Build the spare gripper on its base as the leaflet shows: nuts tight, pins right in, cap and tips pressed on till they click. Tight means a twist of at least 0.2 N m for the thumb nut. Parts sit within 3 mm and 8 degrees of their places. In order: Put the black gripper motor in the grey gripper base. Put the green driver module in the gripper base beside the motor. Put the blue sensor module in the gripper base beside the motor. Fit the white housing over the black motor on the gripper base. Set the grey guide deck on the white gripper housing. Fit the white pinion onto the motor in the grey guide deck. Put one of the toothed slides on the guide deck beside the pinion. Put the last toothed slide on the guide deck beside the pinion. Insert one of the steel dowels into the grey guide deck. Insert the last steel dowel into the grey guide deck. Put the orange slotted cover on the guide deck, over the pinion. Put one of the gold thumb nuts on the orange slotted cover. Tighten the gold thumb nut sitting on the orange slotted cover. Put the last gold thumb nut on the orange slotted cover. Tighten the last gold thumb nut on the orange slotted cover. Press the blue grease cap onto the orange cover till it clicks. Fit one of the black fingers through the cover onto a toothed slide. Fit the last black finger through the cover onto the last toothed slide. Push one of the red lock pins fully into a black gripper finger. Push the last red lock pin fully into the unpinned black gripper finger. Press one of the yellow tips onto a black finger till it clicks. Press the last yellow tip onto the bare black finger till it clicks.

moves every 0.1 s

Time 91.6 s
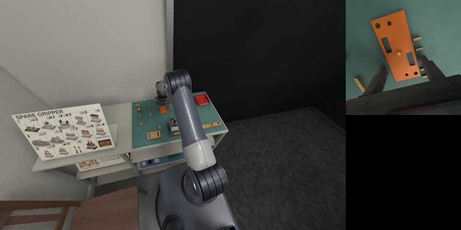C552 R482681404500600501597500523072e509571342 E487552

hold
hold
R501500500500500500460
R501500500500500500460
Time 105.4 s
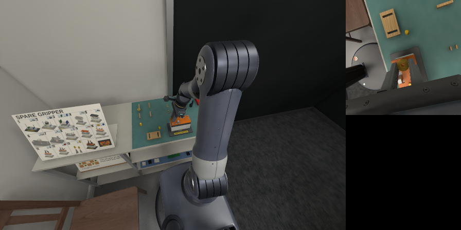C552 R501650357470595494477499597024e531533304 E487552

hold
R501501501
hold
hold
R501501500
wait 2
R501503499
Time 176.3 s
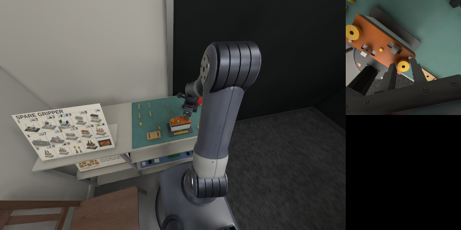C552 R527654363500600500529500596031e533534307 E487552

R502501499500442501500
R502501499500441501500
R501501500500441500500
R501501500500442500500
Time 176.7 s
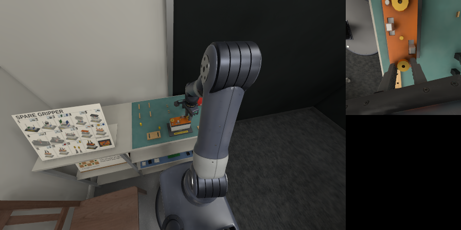C552 R527654363500600500444501583031e534534307 E487552

R501501500500449500500
R501501500500459500469
R501501500500476500500
hold
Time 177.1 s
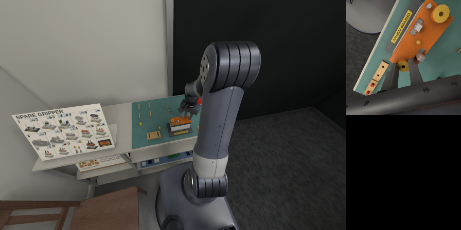C552 R527654363501600500411501546023e533534307 E487552

hold
R501501500501502501500
R501501500501512501500
R501501500500525500500
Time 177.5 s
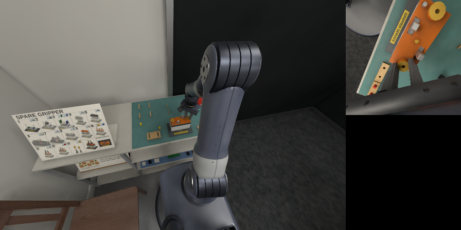C552 R527654363501600500417500556022e533534306 E487552

R501501500500540500500
R501501500500552500500
R501501500500556500500
R501501500500557500500
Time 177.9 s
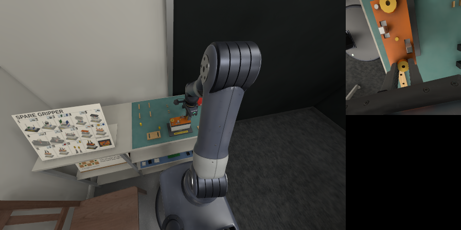C552 R527654363500600500479500598022e533534307 E487552

R501501500500558500500
R501501500500558500500
R501501500500557500500
R501501500500556500500
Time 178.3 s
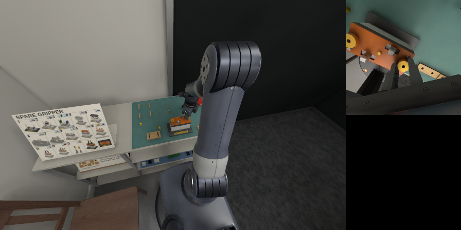C552 R527654363500600500561500579022e533534307 E487552

R501501499500557500500
R501501499500558500500
R501501499500557500500
R501501499500557500500
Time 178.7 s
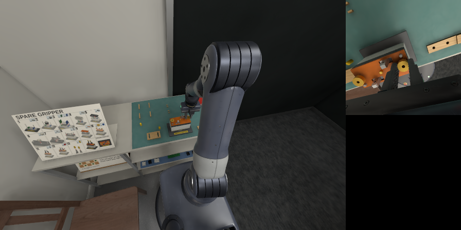C552 R527654363500600500600500505022e534534307 E487552

R501501499500557500500
R501501499499558500500
R501501499499557500500
R500500499500558500500
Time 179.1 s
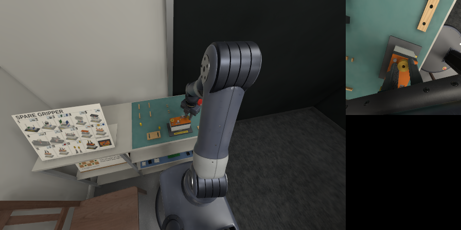C552 R527654363500600500569500428022e534534307 E487552

R500500500500558500500
R500500500500558500500
R500500500500558501500
R500500500500556501500
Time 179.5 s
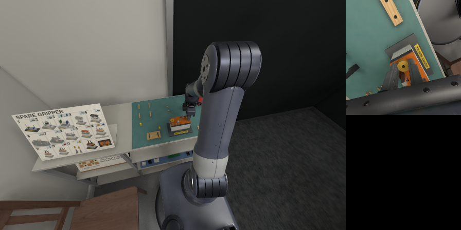C552 R527654363500600500491500400022e533534307 E487552

R500500500500546500500
R501500500500534500500
R502500500500518500500
R502501500500507500500
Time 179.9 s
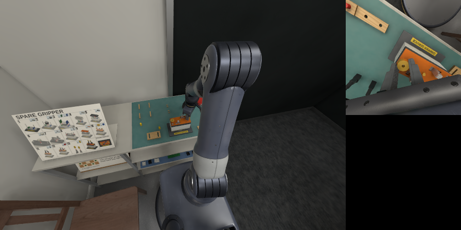C552 R527654363500600500452500412024e534534307 E487552

hold
hold
R501501500500500500510
R501501500501500500507
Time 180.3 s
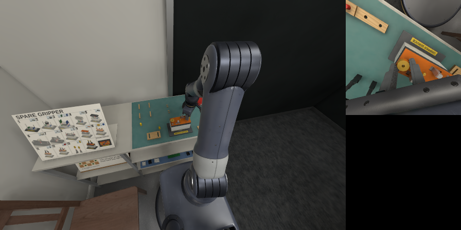C552 R527654364500600500451500413032e534534307 E487552

hold
hold
R501500500500498500500
R501500500500488500500
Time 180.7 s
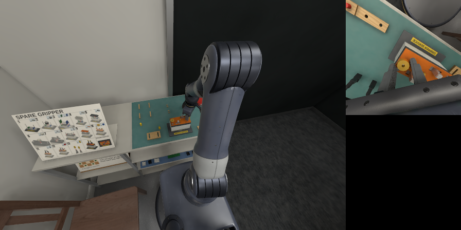C552 R527654364500600501454501411031e533534306 E487552

R502501499500479500500
R502501499500477500500
R501501500500481500469
R501501500500489501500
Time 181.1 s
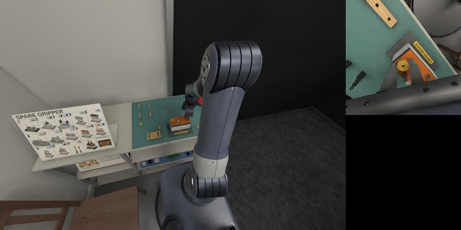C552 R527654363500600501483501402023e533534306 E487552

hold
hold
hold
hold
R501501500500504500500
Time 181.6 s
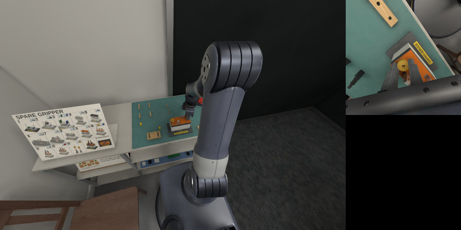C552 R527654363499600501484501401022e534534306 E487552

R501501500500508500500
R501501500500509500500
R502501500500508500500
R502501500500505500500
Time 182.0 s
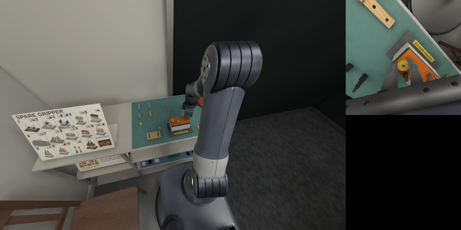C552 R527654363500600501474501404023e534534306 E487552

hold
hold
hold
R501500500500500500510
R501500500500500500509
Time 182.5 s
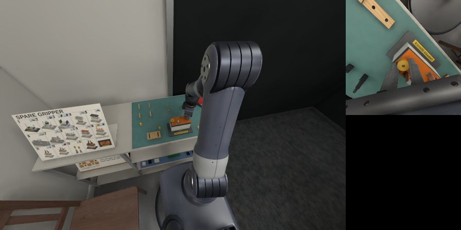C552 R527654363500600501473501404029e534534306 E487552

hold
hold
R501500500
R502491500500499500500
R504483503501497500497
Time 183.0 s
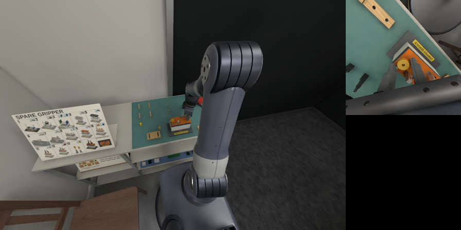C552 R527652363500600501473501404032e534534305 E487552

R510484515502494500500
R516492528502491499500
R523503542504485498500
R529512552506479497500
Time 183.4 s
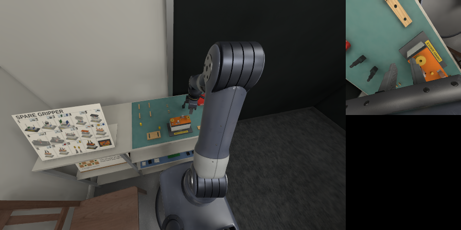C552 R533648375501600505488505401029e536535309 E487552

R531515556506475496500
R531515557507472494500
R531516557508470493500
R531516556508469492500
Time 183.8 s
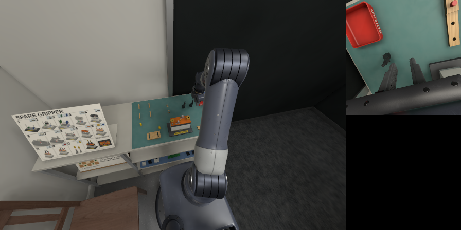C552 R545654400504599515529514405029e541545325 E487552

R532515558508468491500
R532515558508468490500
R532515557507469489500
R531515557507471488500
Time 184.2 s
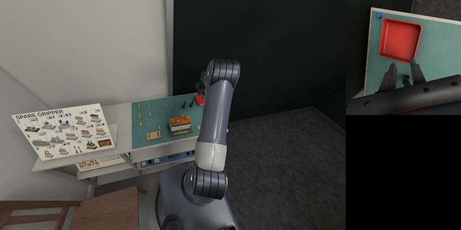C552 R558660425508596528571515431029e547560338 E487552

R531515557506473488500
R531515556505475488500
R528516550505480490500
R524519542504485492500
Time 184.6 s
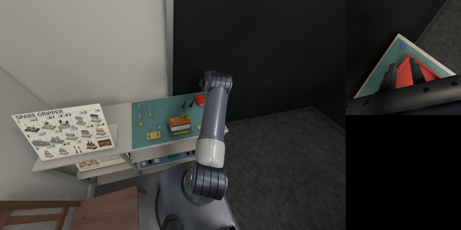C552 R571667448511592538592505462029e552580350 E487552

R515519527503490495500
R508517514502494497500
R503510506
R502505502
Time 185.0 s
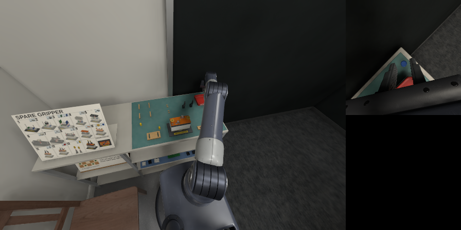C552 R575673456512590542596500472029e554592354 E487552

R501502501
hold
hold
hold
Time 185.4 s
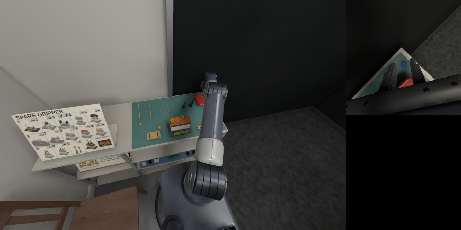C552 R575674456512590542596500471029e554593354 E487552

R500506500
R500511500
R500514500
R501512500
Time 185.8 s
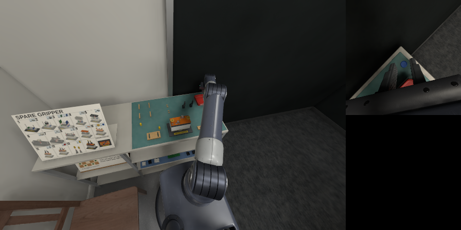C552 R574677456512590542596500471029e554595355 E487552

R501510500
R501506500
hold
hold
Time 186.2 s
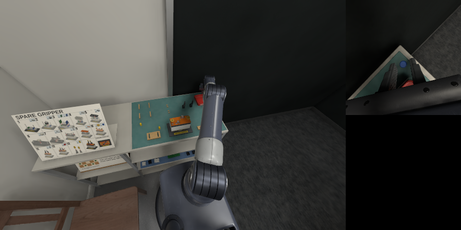C552 R574680456512590542596500471029e554596355 E487552

R501501500500500499471
hold
hold
hold
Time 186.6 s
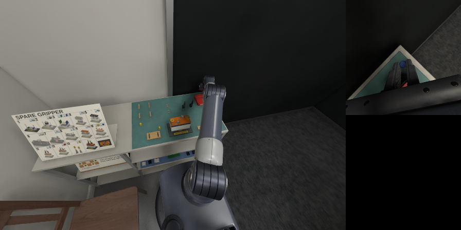C552 R574680456513590542596499471014e554596355 E487552

hold
hold
R501490500
R500479498
R495471491
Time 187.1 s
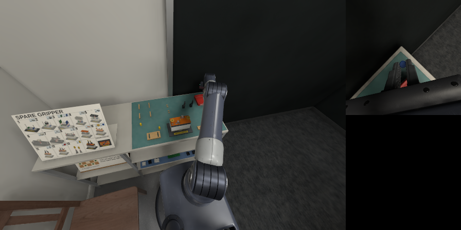C552 R574674455513590542596499471014e554593354 E487552

R489470481500501501500
R482472470500502501500
R476479461499503500500
R472484455499504500500
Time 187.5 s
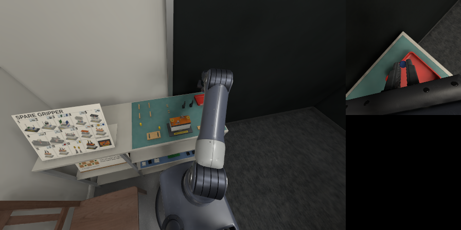C552 R565663441514590542595500468014e549572346 E487552

R470486451499504500500
R469486449499504500500
R469487449499504501500
R469487450499504501500
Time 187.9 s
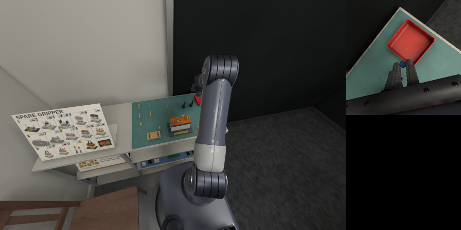C552 R551656419517590541593500462014e541553333 E487552

R469487450499504500500
R469487450499505500500
R469487450499505500500
R469487450499504500500
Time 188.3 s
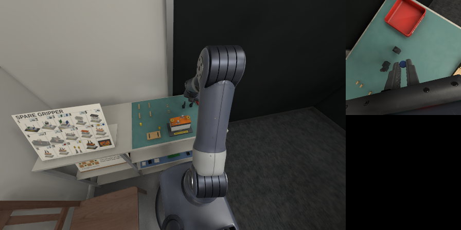C552 R537650397520590539590499456014e534540317 E487552

R469487449500504500500
R470487450500504500500
R469487450499504500500
R471489453499504501500
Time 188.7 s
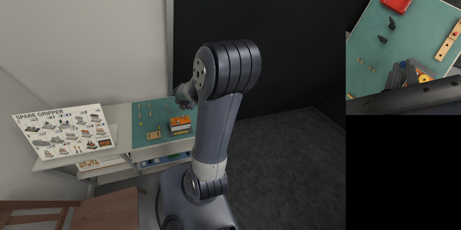C552 R523644375522590539587499451014e529532300 E487552

R473493456499504501500
R478503464
R483511473499502500500
R491516485
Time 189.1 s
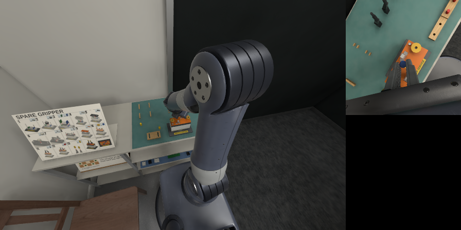C552 R514646361523590537586499448014e526529290 E487552

R497516494
R499511498500500500500
R500506500
hold
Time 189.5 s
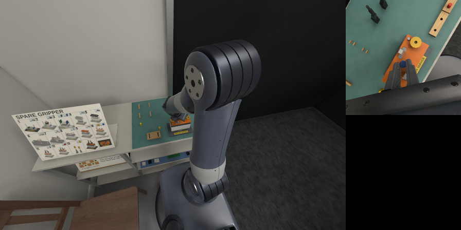C552 R514650360524590537585499448014e524530293 E487552

hold
hold
R502504500
R502506500501500500500
R502506500
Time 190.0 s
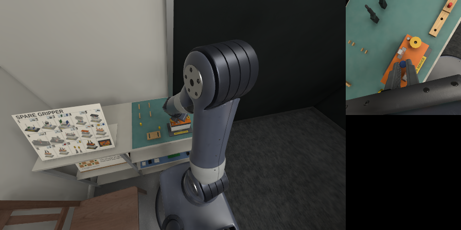C552 R514651360524590538585499448014e524530294 E487552

R501505500
R501505500
R501505500
R501506500
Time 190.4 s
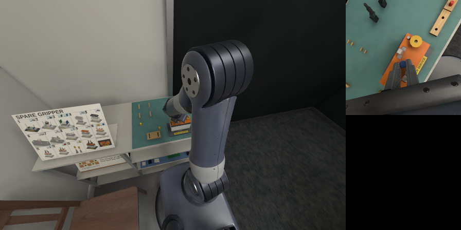C552 R514653360524589538585500448014e523531296 E487552

R502506500
R502506500
R502506500
R502506500
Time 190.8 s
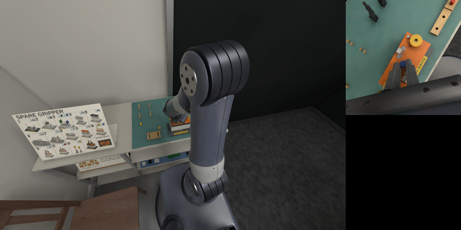C552 R514654360524589539585500448014e522531297 E487552

hold
hold
R502503500
R502500500
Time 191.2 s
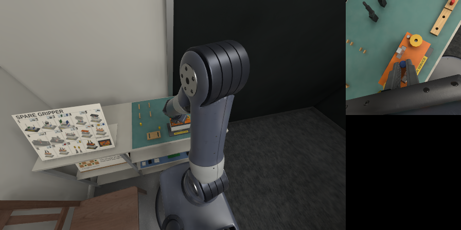C552 R514654360524589539586500448014e522531297 E487552

R502498500
R502497500
hold
hold
R502498500
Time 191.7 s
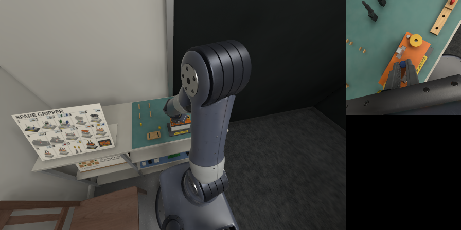C552 R514654360523590538585500448014e523531296 E487552

R502500500500500500510
R502500500500500500508
hold
hold
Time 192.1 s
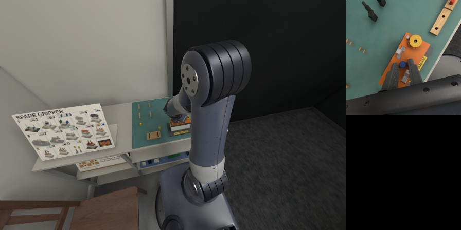C552 R514654360523590538585500448022e523531297 E487552

R501499500
R501490501
R502481504499500501505
R505481517497500502500
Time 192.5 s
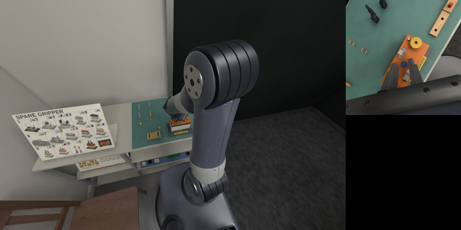C552 R514649361523590537585500448027e525530293 E487552

R509488532494500504500
R513497547490500507500
R515504557487500509500
R516508561485500510500
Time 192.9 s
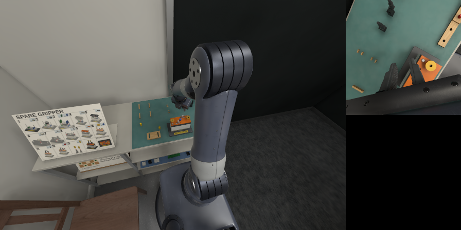C552 R518647379514596524585500448027e527534306 E487552

R515508559485500509500
R514510554488500508500
R513512547491500507500
R509514531494500505500
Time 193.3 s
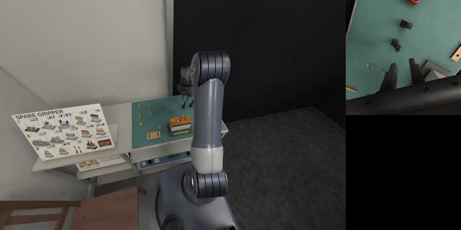C552 R524651403502600504585500448027e531549329 E487552

R505514515497500502500
R502510505499500501500
R502505501
R502502500
